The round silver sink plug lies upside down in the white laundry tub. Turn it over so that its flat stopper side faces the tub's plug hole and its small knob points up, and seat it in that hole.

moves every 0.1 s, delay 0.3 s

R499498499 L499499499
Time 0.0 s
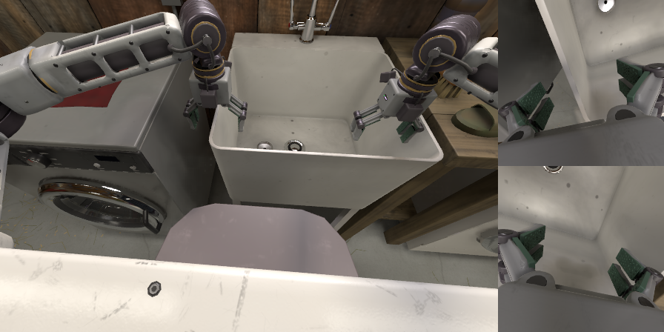C556 R585602343500600499600500492112e645557263 L479598350500600500600500493112e387553312

hold
R498500500
R496501502500500501500
R493503504499500501500
R491505505499500502500
R488507506499499502500e495502511
R486509508499499502500e494501513
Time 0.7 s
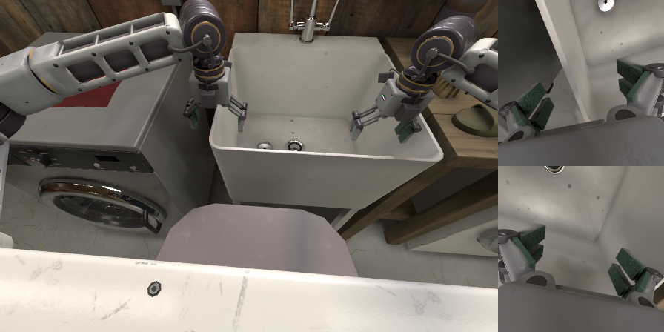C556 R584603344499600498600501492112e644557265 L479598350500600500600500493112e387553312

R483510509498500503500e492502516
R481512510498500503500e490505518
R479513511498499503500e489504519
R477515512498499503500e487503521
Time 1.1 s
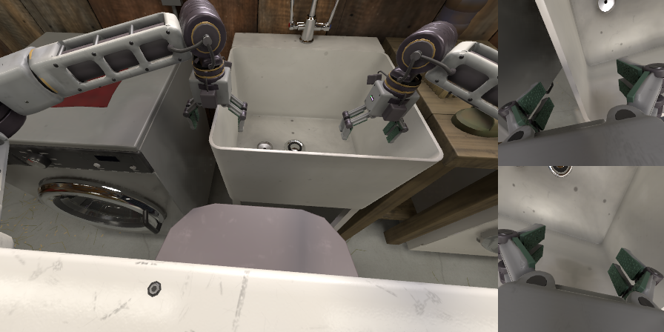C556 R578607348495600496600505493112e642558270 L479598350500600500600500493112e387553312

R476516512498500503500e484503524
R474518512497500503500e484503523
R473518512497500503500e482504524
R472519513498500502500e480504524
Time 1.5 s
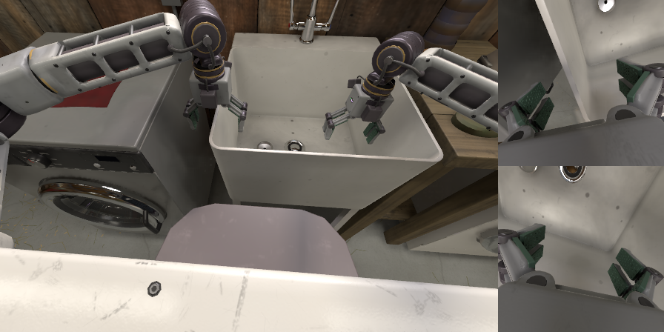C556 R569615353491599492599509493112e636560279 L479598350500600500600500493112e387553312

R471520513498500502500e479502524
R471520512e478500524
R471521511499500501500e476502524
R471520512499500500500e475502522
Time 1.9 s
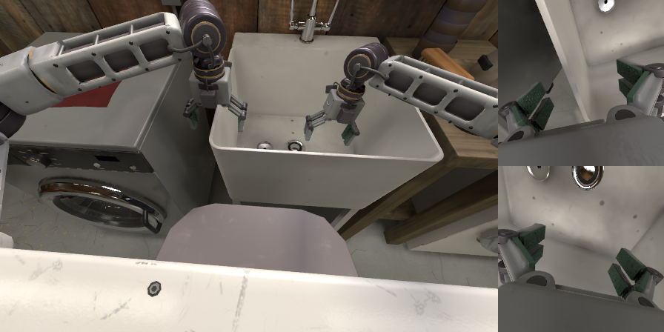C556 R557624359487598487599512493112e628561289 L479598350500600500600500493112e387553312

R471521512e473499523 L500498499
R473520511e473500521
R474519511500501499500e472500520
R476518512e471499519
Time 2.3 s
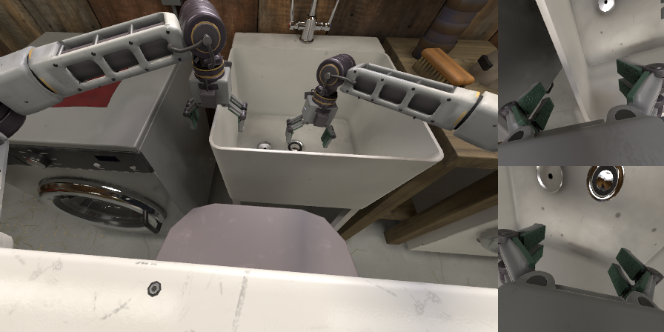C556 R544633364487598485599512493112e618560298 L479598350500600500600500493112e387553312

R477518512501500498500e470498518
R479515512503500498500e472495516
R480514511503500497500e472497514
R482512511503501497500e473498512
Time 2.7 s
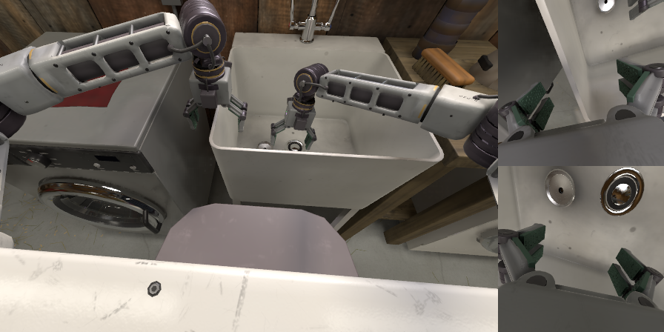C556 R534642370489598484599510492112e606560306 L479598350500600500600500493112e387553312

R483511512503501498500e473498511
R485510512504500498500e474497510
R486508512504500497500e475499508
R488506511504500497500e476498507
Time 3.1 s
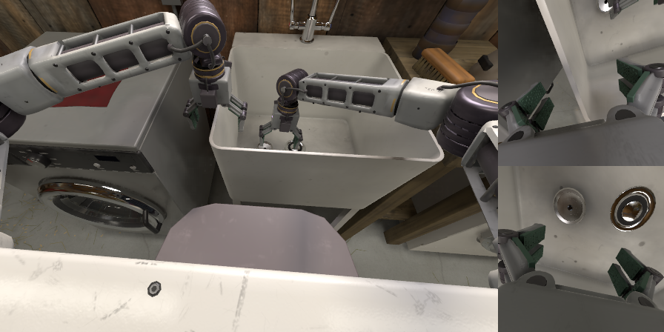C556 R526648375493599488599506491112e595558312 L479598350500600500600500493112e387553312

R489504511504500498500e478498506
R490502510504500498500e481498504
R492503508504500498500e482498504
R494501508504500499500
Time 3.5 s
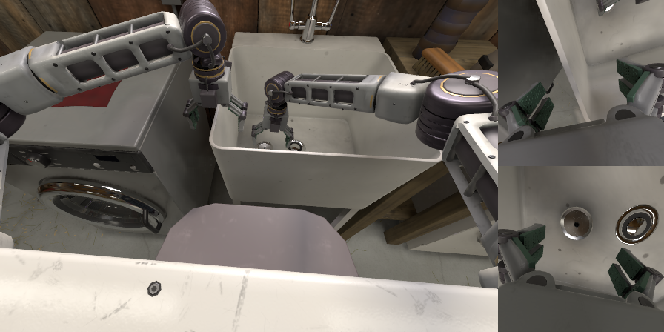C556 R520652380497600493600503492112e585556315 L479598350500600500600500493112e387553312

R494500507503500499500
R496500505502500499500
R497499503e491500501
R499498502501500500500
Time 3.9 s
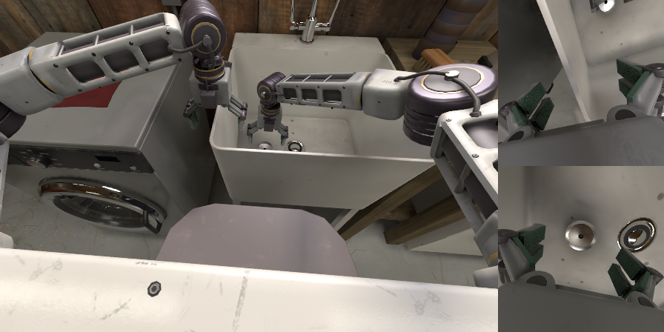C556 R517654384499600498600501492112e579556316 L479598350500600500600500493112e387553312

hold
R500498499501500500500
hold
hold
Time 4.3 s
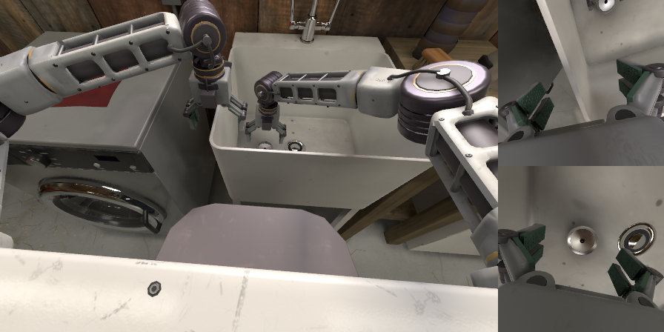C556 R516653386500600499600500492112e577555317 L479598350500600500600500493112e387553312

hold
hold
hold
R501497498
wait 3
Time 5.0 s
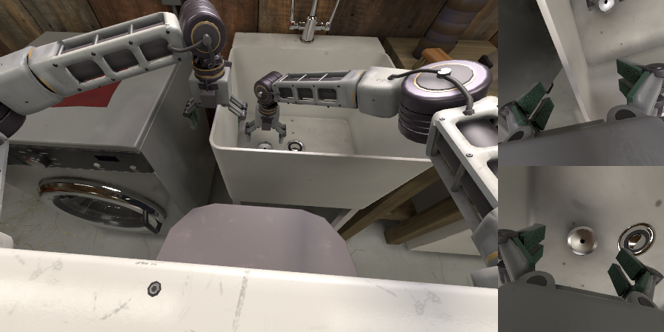C556 R516653385500600500600500492112e578554317 L479598350500600500600500493112e387553312

R501514497500500500484
R502528495
R503529495
R502520498
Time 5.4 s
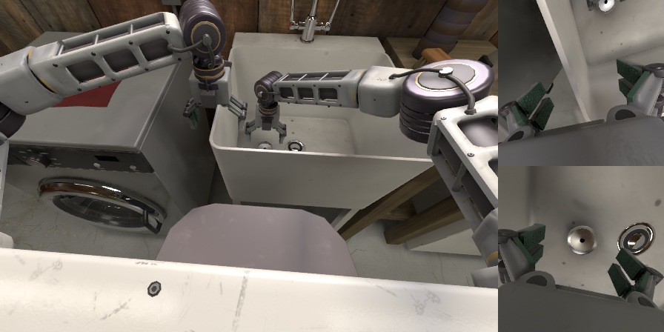C556 R516655385500600500600500492111e578555317 L479598350500600500600500493112e387553312

R501515498
R501513498500500500500
R501507499
hold
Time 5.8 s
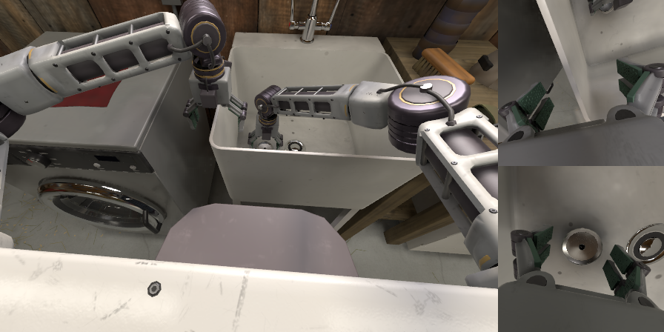C556 R517666384500600500600500492096e575562316 L479598350500600500600500493112e387553312

hold
hold
hold
R500498499500500500460
R500498499500500500460
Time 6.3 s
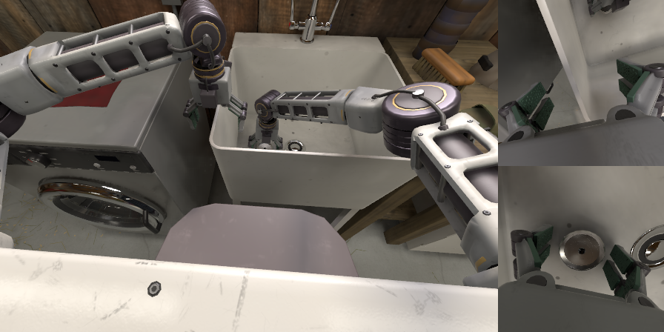C556 R517668384500600500600500492096e575563316 L479598350500600500600500493112e387553312

R500498499500500500461
hold
hold
hold
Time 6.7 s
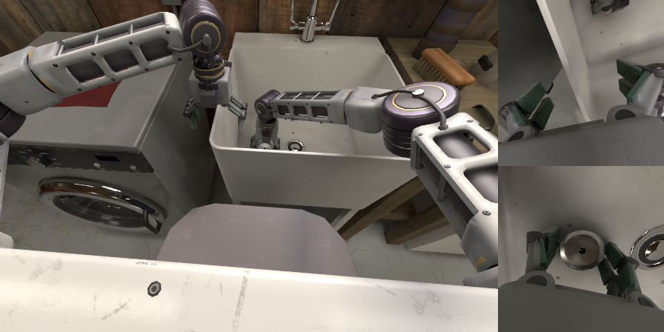C556 R517668384500600500600500492065e575563316 L479598350500600500600500493112e387553312

R501496499 L502496498501501500500
R501482498 L507483494504506497500
R502465496 L513469489506511495500
R506455488500499503500 L515462487507513494500
R510453479499497506500e538470494 L515463487508513494500
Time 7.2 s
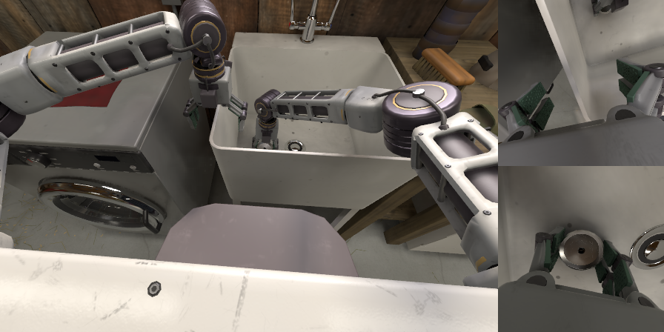C556 R517666384500600500600500492064e576561316 L480595349501600502599499489112e387552311

R512452475498496509500 L515464487508513494500
R512452474498495510500 L516463487508514494500
R512451472498495511500 L516461487508514493500
R513452471498495511500 L516462487507514493500
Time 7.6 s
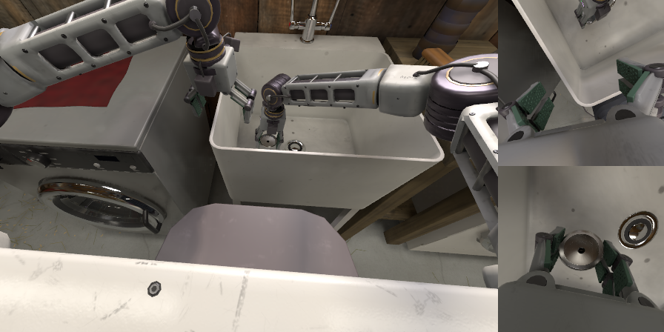C556 R520646377493600500600507496064e592548314 L486580344512599512595492470112e386548311

R513452471498495511500 L515462487507514494500
R512453473498495510500e535488476 L515463487508514494500e502489501
R511452474498495510500e531489476 L516463487508513493500e502490501
R510450476498495511500e529492476 L515462487508513493500e504491501
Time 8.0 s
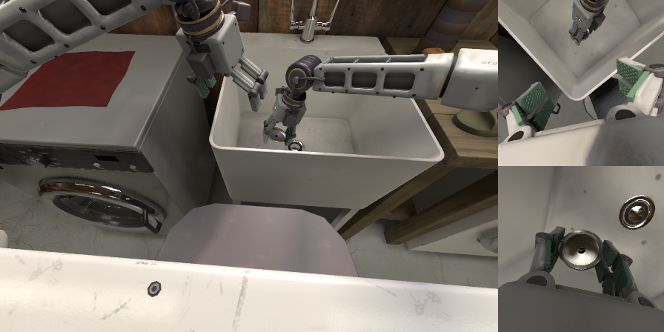C556 R525626365477597497597524503064e612541304 L493563339525595520585488449112e386544312

R510449477498495511500 L515463487507514494500e506492503
R509447479498495511500 L515462487508514494500e505493503
R508447479498495511500 L516464487508514493500e506494503
R508447480498494511500 L516466487508514493500
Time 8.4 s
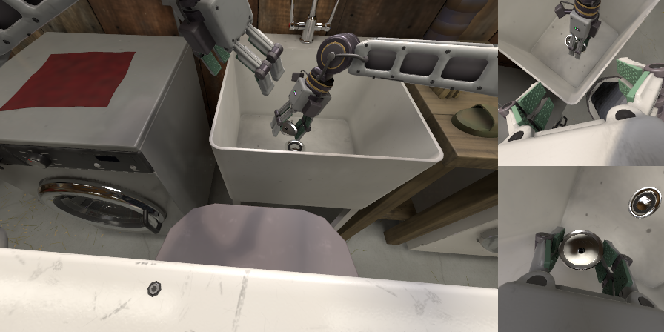C556 R529605355462592493592538509064e625536292 L500548334538589524572488431112e387539312

R508447480498494511500 L517474491508514493500
R508447480498495511500 L519483494508514493500
R508447480498495511500e511496483 L522496497507514493500
R508447481498495511500e509496485 L524506500508513493500
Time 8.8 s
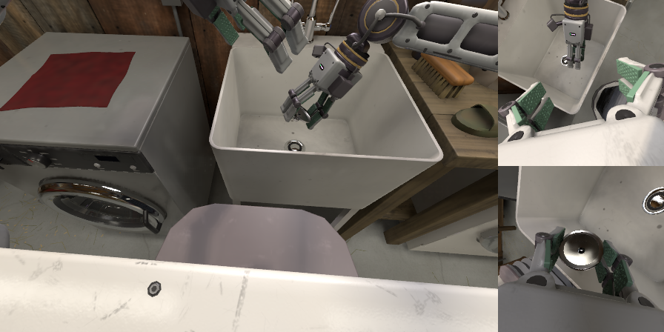C556 R533583346449585488584553515064e634535282 L507534329552582525555491417112e390537314

R508447481498495511500e508497486 L526517504508513493500
R507449481498495510500e506498489 L527524506507513493500
R504466487499496507500e503498494 L527527507505508495500
L527528507502503498500
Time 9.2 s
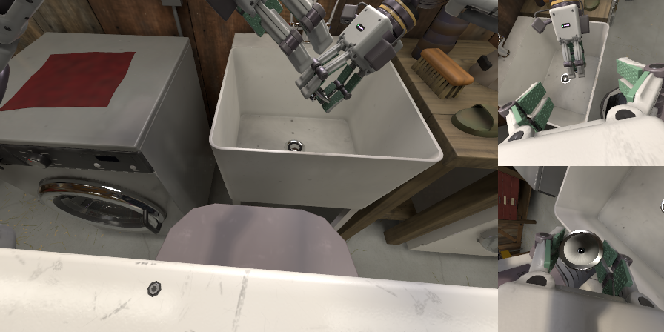C556 R537558337435574482572567519064e639533274 L519538330566572521533498406112e393543316

R500497499 L525525506
L521521506
L515515504
L510511502
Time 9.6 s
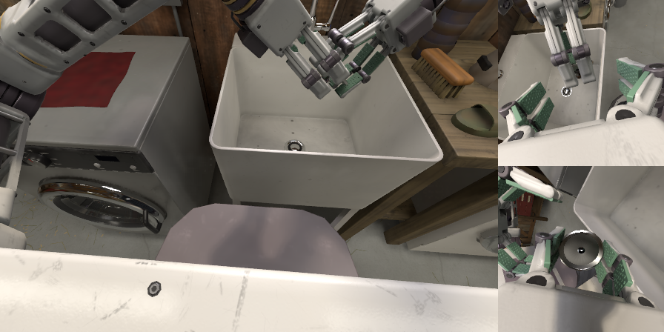C556 R538552335433571480568570521064e640533272 L529549333568570520528500404112e399550319

L504505501
hold
L499498499
hold
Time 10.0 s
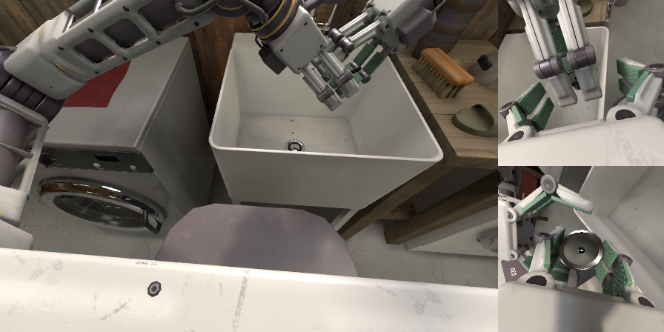C556 R538552335433571480568570521064e640533272 L535554334568570520528500404112e402552321

hold
hold
R498499499 L499498498
R497499499 L498497498
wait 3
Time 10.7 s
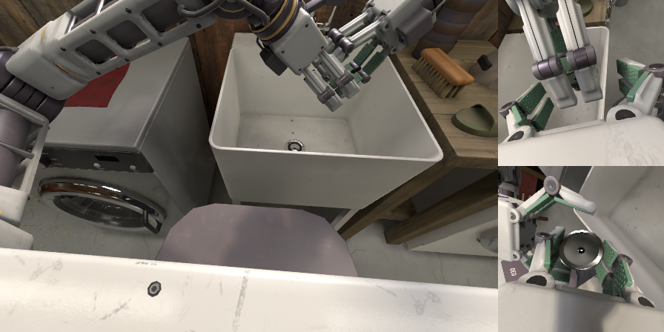C556 R537553335433571480568570521064e640533272 L535554334568570520528500404112e402552321

L498499500500500500460
L498499502500500500460
L498499502500500500460
L499498500500500500460
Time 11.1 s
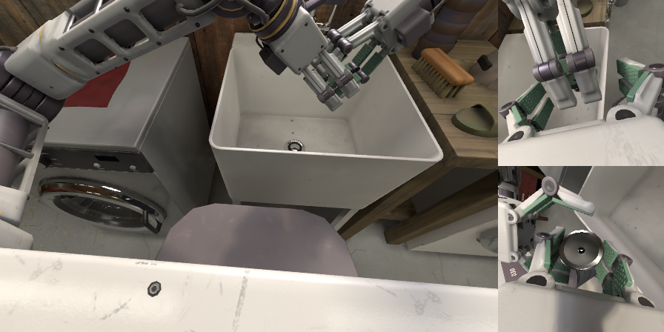C556 R537553335433571480568570521064e640533272 L534554335568570520528500404103e402552321

R499498499
hold
hold
R499499499500500500513
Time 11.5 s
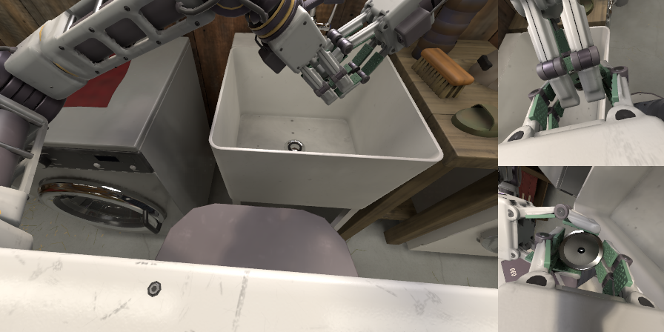C556 R537552335433571480568570521064e640533272 L534554335568570520528500404066e402552321

hold
hold
hold
R501496500
R513483504
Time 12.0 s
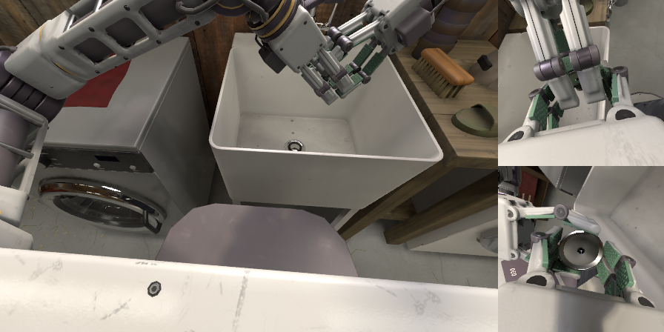C556 R537553335433571480568570521077e640533272 L534554335568570520528500404066e402552321

R525470507 L499499499499498499500
R526469507 L499499499489488496500
R521476505 L499499499478478493500e505512501
R514482503e498494501 L499498499473473492500
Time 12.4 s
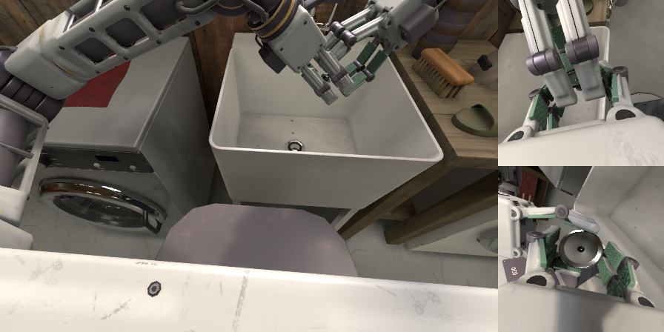C556 R541548336433571480568570521077e640532271 L534554335568570520529499404066e402552321

R506490501 L499499499472472492500
R501495500500500499500 L499497499472471492500
L498499499471471492500
R499498499 L499498499471471492500
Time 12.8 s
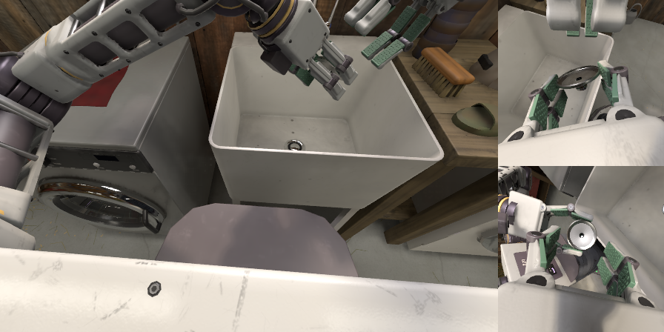C556 R550539339432571480568571520077e640530270 L534554335569570520556467424066e403555321

R500498499 L499499499471470491500
L499499499472471491500
R499498499 L499498499472471492500
R499497499 L499498499472471492500
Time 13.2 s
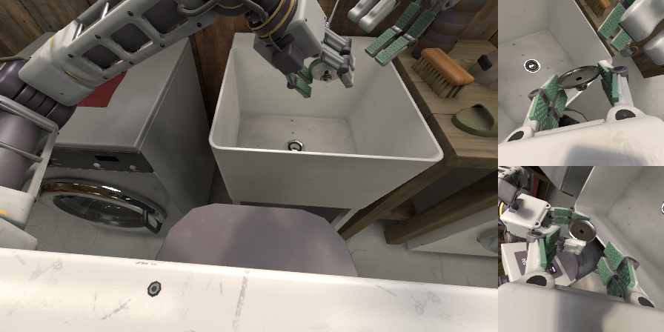C556 R550538339433571480568570520077e640530270 L534554335568570520573434482066e405557321

L499499499472471492500
R500498500 L499499499471471491500
L499498499471471491500
R499498499 L499498499471471492500
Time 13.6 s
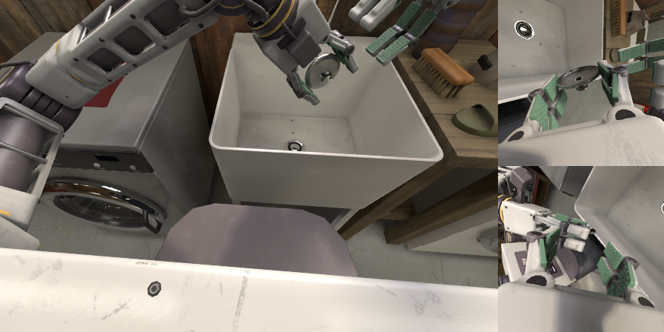C556 R551538339433571480568570520077e640530270 L534554335568570521562430535066e406559321

L499499499472471492500e505510500
R500497499 L498499499472470492500
R499499499 L499498498472471492500
R496502498 L499498498471471491500
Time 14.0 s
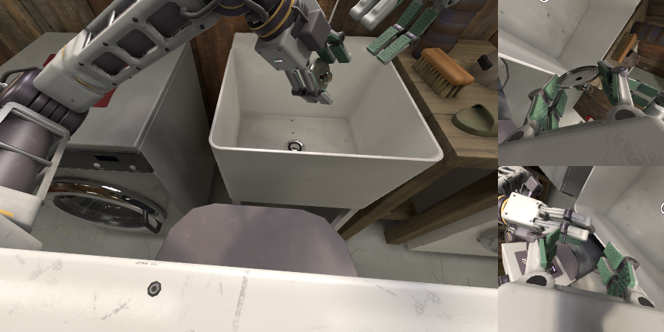C556 R551538339433571480568570520077e640530270 L534554335568570520528450582066e407563321

R492506497 L499498499473472492500
R482516494 L499499500483482495500
R471527491 L499499499493493498500
R471528490
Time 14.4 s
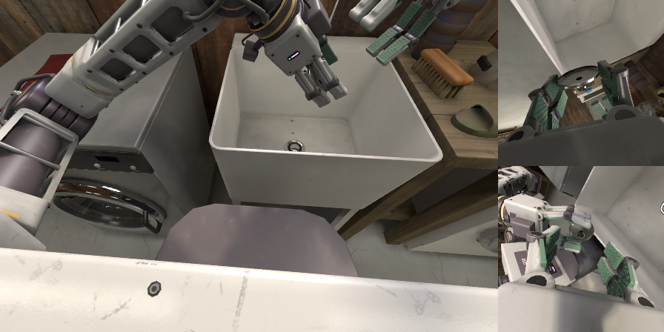C556 R550540339433571480568570520077e640530270 L534554335568570520478494597066e409566321

R478520492
R489509496 L499498499
R496502498
hold
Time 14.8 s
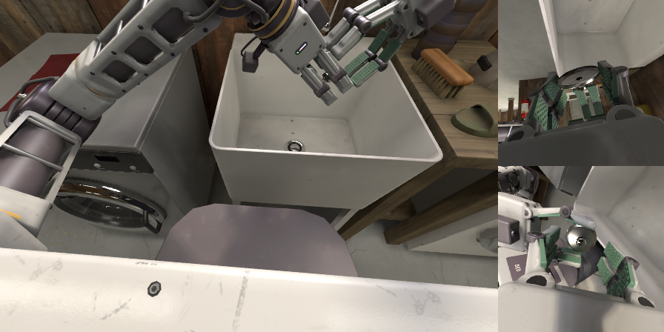C556 R540550336433572479569570520077e640533272 L534554335568570520472500596066e410566321

hold
R497500499500500500460
R495502499500500500460
R496502499500500500460
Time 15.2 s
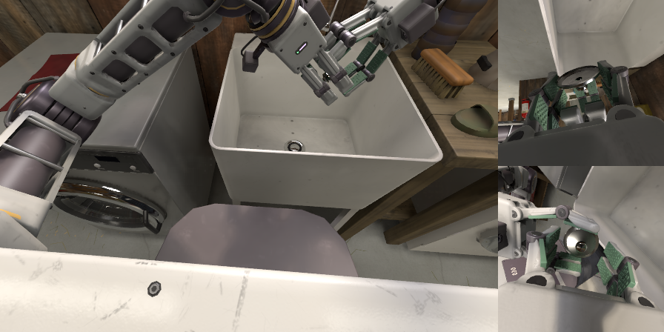C556 R538552335433571480568570520077e640533272 L534554335568570520472500596066e410566321

R498500499500500500460
R499499499500500500460
R499498499500500500474
hold
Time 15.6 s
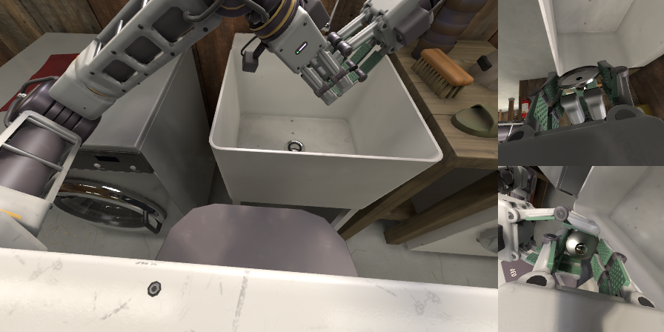C556 R537553335433571479568570520034e640534273 L534554335568570520472500596066e410566321

hold
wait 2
L499499499500500500530
hold
hold
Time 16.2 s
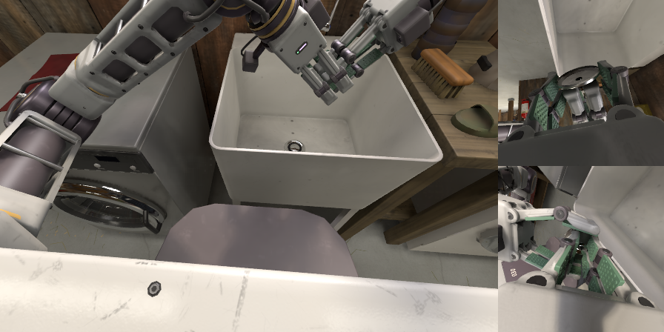C556 R537553335433571479568570520017e640534273 L534554335568570520472500596066e410566321

hold
hold
hold
R505503501 L492491497
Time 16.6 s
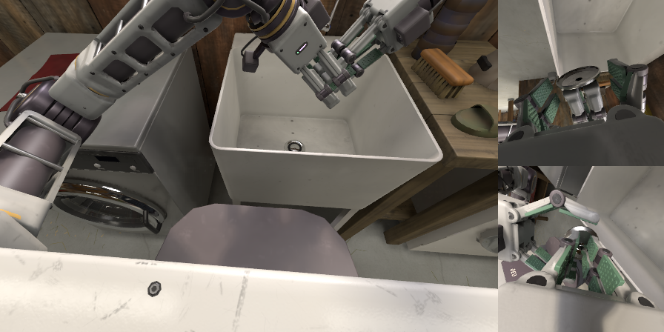C556 R537553335433571479568570520017e640534273 L534554335568570520472500596096e410566322

R514510506501500499500 L479478493
R516522511501500497500e501503499 L470469490
R509536515502500492500 L467467490
R503546519504500488500 L467466490
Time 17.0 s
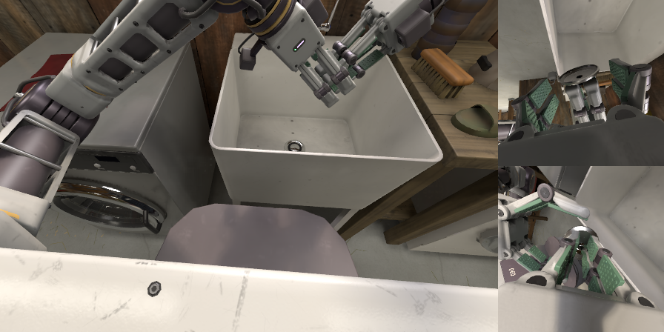C556 R540555337433572480569570521017e640535272 L530550334568570520472500596096e407565321

R499550520504500487500 L467466490
R498551519504501487500e489502518 L474473492
R498549518505501488500e487500519 L487487495
R498548520505500488500 L497496498
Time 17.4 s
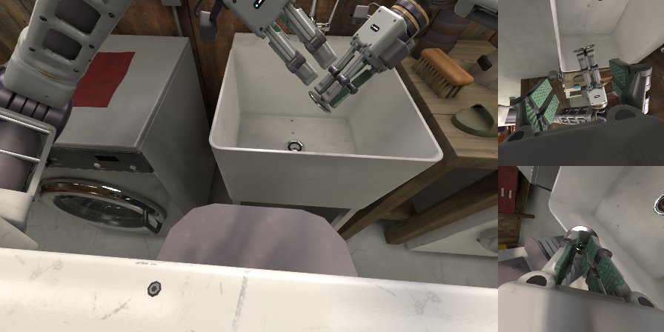C556 R543574345444581482578559523017e638536277 L517536330568570520472500596096e400559319

R499549522504500488500
R500549524504500487500
R501547526505500487500
R502545528505501488500e476506526
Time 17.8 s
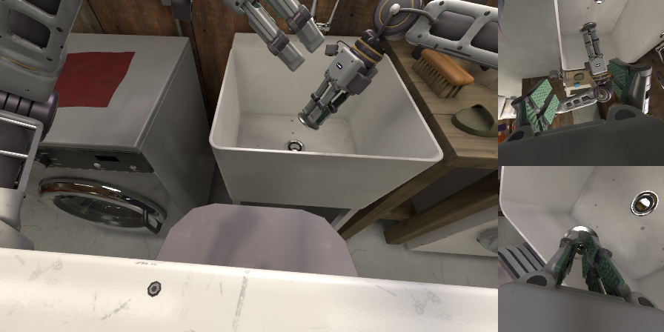C556 R543596354459590487587543526017e632538285 L514533329568570520472500596096e398557318

R504542530504501488500e474504525
R506541532504500488500
R506542534505500488500
R506541533505500488500
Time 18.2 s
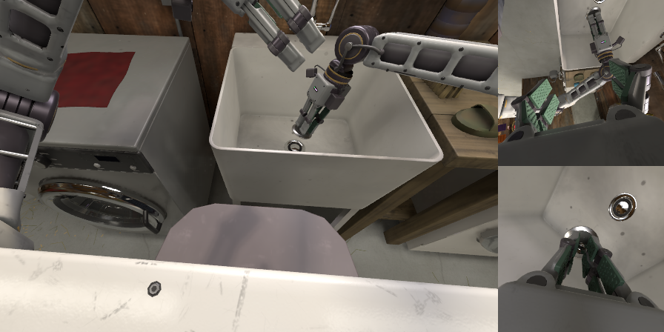C556 R544616366476597492593525527017e622540295 L514533329568570520472500596096e398557318

R506542531505500487500
R505543529504500490500
R504544528503500494500
R504543521
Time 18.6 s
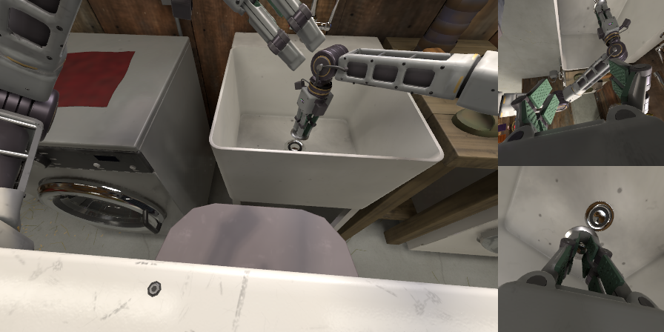C556 R547635380495600497596506529017e609546305 L514533329568570520472500596096e399557318

R502540511e480521506
R500528503e487514503
R499511500e493509502
hold
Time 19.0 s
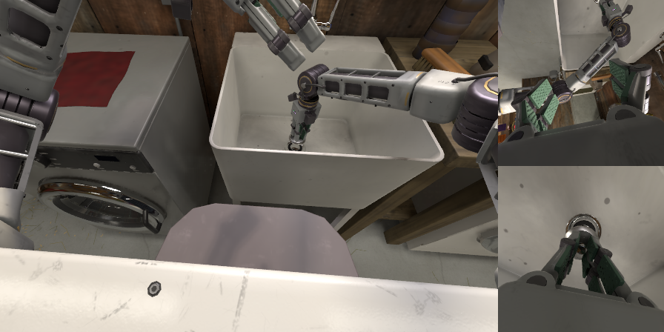C556 R549656389500600499596500529017e598556310 L514533329568570520472500596096e399557318

R500498499
hold
hold
hold
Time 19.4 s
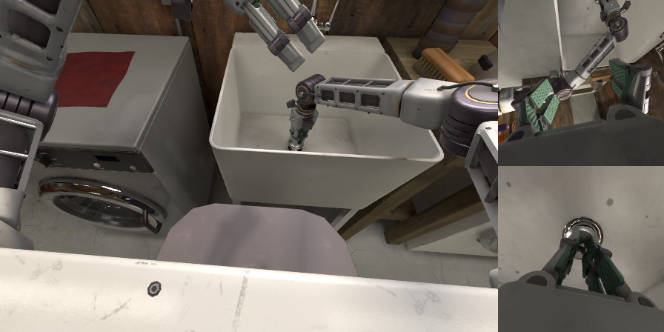C556 R549658389500600499596500529017e597557311 L514533329568570520472500596096e399557318

R501498499 L501499499
hold
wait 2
R500506499
R501513500
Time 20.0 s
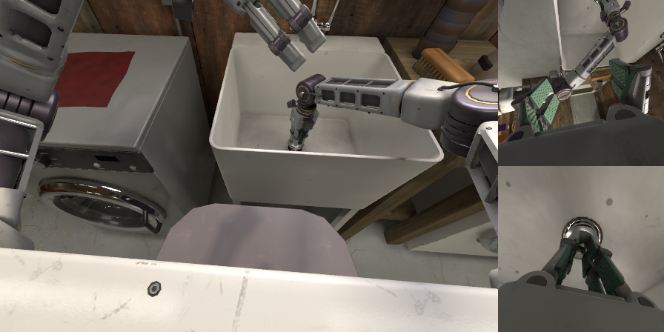C556 R549658389500600499596500529017e597558311 L514533329568570520472500596096e399557318

R502515499
R501512499
R500509499
R500507499
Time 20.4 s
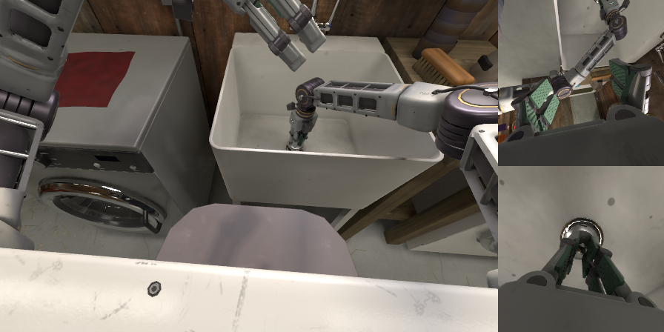C556 R550662389500600499596500529017e596560311 L514533329568570520472500596096e399557318

R500503499
hold
hold
R500500499500500500540
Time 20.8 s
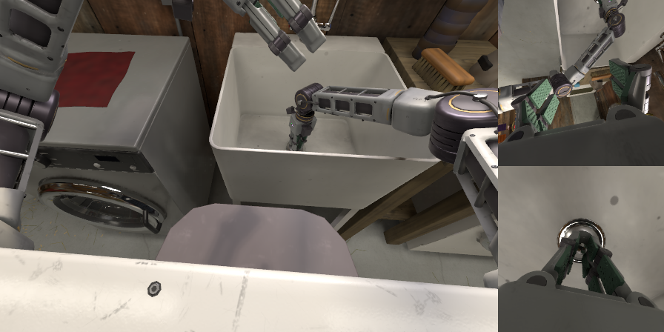C556 R550665390500600499596500529017e595562311 L514533329568570520472500596096e399557319

R500499499500500500540
R500497499501500500540
R500493499501500500540
R500483499500500500531
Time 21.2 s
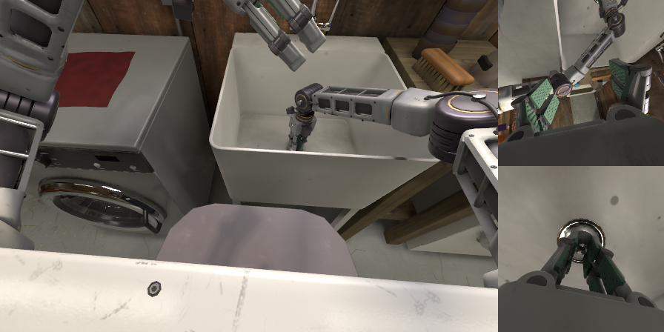C556 R550666389500600499596500529045e595563311 L514533329568570520472500596096e399557318

R500471499
R500460498
R500456495
R499453492
